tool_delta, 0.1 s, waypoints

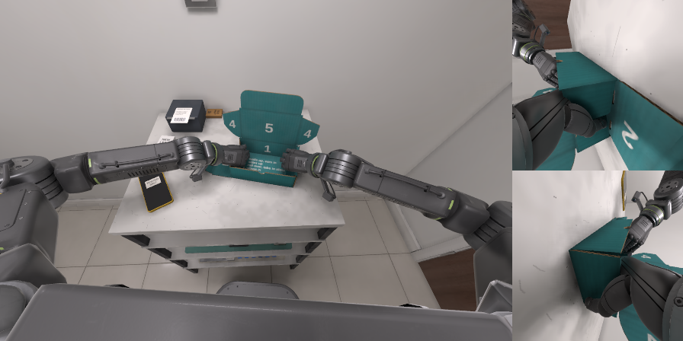R 126 479 377, 17 71 69, -98 6 18, 26, tips 14 23 104, 18 63 105, 3 59 106, -11 54 101, -23 58 91. L -54 487 414, 12 64 76, -97 -9 23, 0, tips 14 -36 104, 17 -46 105, 1 -43 105, -9 -41 102, -23 -41 91. Base. Camera 1356, 0 81 59, 100 0 0

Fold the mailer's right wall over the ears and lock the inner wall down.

R501499503501500500510t499493500i500504500m501505499r501508500l500507500 L502501504500499500500t495473484i499519490m503511494r500503498l500500500 B500500500
